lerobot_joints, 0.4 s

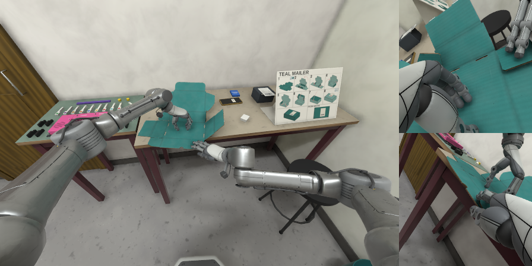R joints 39 49 -71 121 12 -46 54, 557 -63 828, 18 16 -97, 72 65 24, 41, tips 30 104 101, 28 154 104, 5 168 107, -19 157 106. L joints 67 31 -57 65 93 -61 -41, 760 64 879, 0 0 -100, -21 98 0, 36, tips 14 -25 134, 25 -77 135, 6 -77 135, -11 -77 131. Torso joints 720. Base. Camera 138 -4 1423, 73 -3 -69, -5 -100 0
{"right_j1.pos": 38.5, "right_j2.pos": 49.1, "right_j3.pos": -70.7, "right_j4.pos": 120.9, "right_j5.pos": 12.1, "right_j6.pos": -45.7, "right_j7.pos": 53.5, "right_grip.pos": 39, "right_thumb_x.pos": 30.4, "right_thumb_y.pos": 104.3, "right_thumb_z.pos": 101.4, "right_index_x.pos": 28.5, "right_index_y.pos": 154.3, "right_index_z.pos": 104.5, "right_middle_x.pos": 4.7, "right_middle_y.pos": 168.4, "right_middle_z.pos": 106.8, "right_ring_x.pos": -19.1, "right_ring_y.pos": 156.7, "right_ring_z.pos": 105.6, "left_j1.pos": 67.2, "left_j2.pos": 30.5, "left_j3.pos": -57.4, "left_j4.pos": 65.0, "left_j5.pos": 93.5, "left_j6.pos": -61.4, "left_j7.pos": -40.7, "left_grip.pos": 35, "left_thumb_x.pos": 14.3, "left_thumb_y.pos": -24.6, "left_thumb_z.pos": 134.1, "left_index_x.pos": 24.7, "left_index_y.pos": -77.4, "left_index_z.pos": 135.3, "left_middle_x.pos": 6.0, "left_middle_y.pos": -76.8, "left_middle_z.pos": 135.1, "left_ring_x.pos": -11.0, "left_ring_y.pos": -77.2, "left_ring_z.pos": 131.4, "t1.pos": 719.8, "forward.pos": 0.0, "left.pos": 0.0, "turn_left.pos": 0.0}

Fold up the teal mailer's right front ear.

{"right_j1.pos": 41.3, "right_j2.pos": 53.2, "right_j3.pos": -69.4, "right_j4.pos": 126.3, "right_j5.pos": 16.4, "right_j6.pos": -48.1, "right_j7.pos": 53.7, "right_grip.pos": 38, "right_thumb_x.pos": 30.6, "right_thumb_y.pos": 104.3, "right_thumb_z.pos": 101.4, "right_index_x.pos": 28.4, "right_index_y.pos": 154.4, "right_index_z.pos": 104.3, "right_middle_x.pos": 6.2, "right_middle_y.pos": 164.1, "right_middle_z.pos": 111.6, "right_ring_x.pos": -19.0, "right_ring_y.pos": 156.7, "right_ring_z.pos": 105.6, "left_j1.pos": 66.8, "left_j2.pos": 30.5, "left_j3.pos": -57.5, "left_j4.pos": 64.8, "left_j5.pos": 93.4, "left_j6.pos": -61.1, "left_j7.pos": -41.0, "left_grip.pos": 28, "left_thumb_x.pos": 14.3, "left_thumb_y.pos": -32.1, "left_thumb_z.pos": 132.4, "left_index_x.pos": 24.3, "left_index_y.pos": -74.2, "left_index_z.pos": 134.7, "left_middle_x.pos": 6.0, "left_middle_y.pos": -74.6, "left_middle_z.pos": 134.8, "left_ring_x.pos": -11.0, "left_ring_y.pos": -77.2, "left_ring_z.pos": 131.3, "t1.pos": 719.5, "forward.pos": -0.1, "left.pos": 0.0, "turn_left.pos": 0.0}
